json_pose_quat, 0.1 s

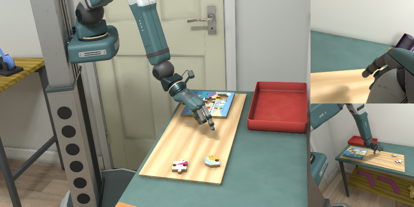R 454 -475 58, 34 -9 -93, 33 -92 21, 50, tips 15 2 124, 15 92 125, 6 43 74. Camera 304 -1659 699, -1 91 -42, 99 -4 -10
{"arm": {"position": [0.454, -0.475, 0.058], "rotation": [0.078, 0.966, 0.185, 0.163], "gripper": 0.050, "thumb": [0.015, 0.002, 0.124], "index": [0.015, 0.092, 0.125], "middle": [0.006, 0.043, 0.074]}}

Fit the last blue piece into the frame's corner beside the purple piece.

{"arm": {"position": [0.447, -0.538, 0.053], "rotation": [0.059, 0.972, 0.090, 0.207], "gripper": 0.051, "middle": [0.007, 0.043, 0.074]}}
